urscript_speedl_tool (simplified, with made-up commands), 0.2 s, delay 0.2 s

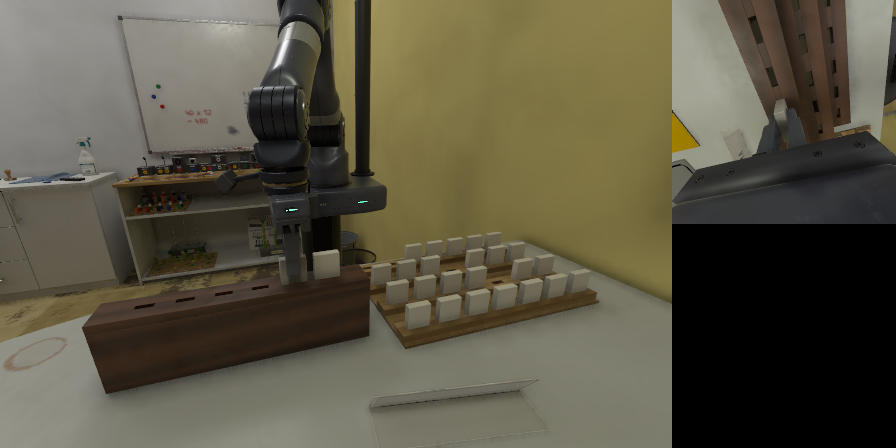R -75 213 426, 0 100 0, -27 0 96, 12. Base. Camera 359, -1 32 95, 100 3 0

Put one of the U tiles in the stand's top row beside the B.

speedl(in_tool([0.000, 0.000, 0.000, 0.00, 0.00, 0.00]), a=5)
rq_move(192)
set_base([0.000, 0.000, 0.00])
